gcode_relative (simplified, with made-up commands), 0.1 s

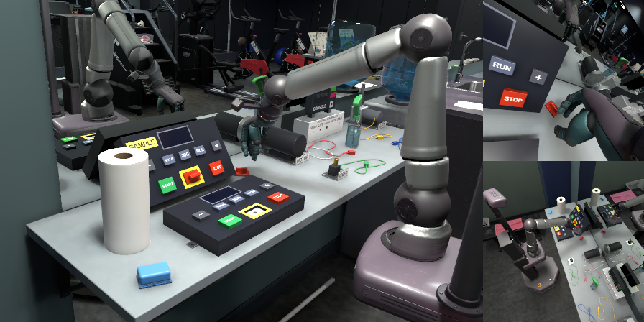R 538 -70 86, -1 1 -100, 81 -59 -1, 22, tips 15 28 124, 23 65 125, 6 65 125, -10 40 66, -21 39 60. Base. Camera -30 942 514, 48 -80 -36, -85 -53 5

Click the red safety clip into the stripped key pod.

G91 G1 X8.8 Y-4.5 Z-0.4 A-0.2 B-0.3 C-4.1 S22.5
